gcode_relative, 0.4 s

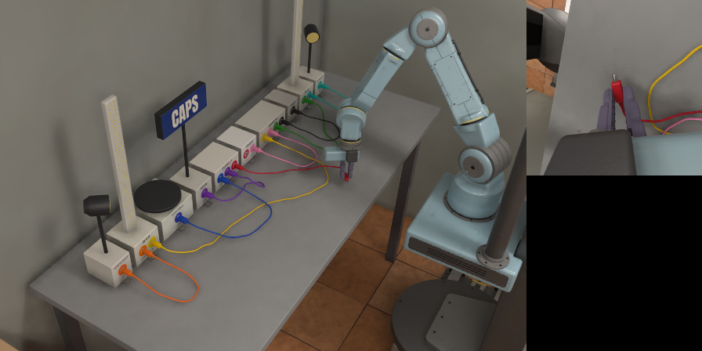R 416 127 46, -14 19 -97, 80 60 1, 11. Base. Camera -159 1543 1286, 41 -65 -64, -84 -54 1

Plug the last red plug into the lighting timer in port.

G91 G1 X25.3 Y7.9 Z16.9 A0.3 B-0.2 C-16.6 S0.0
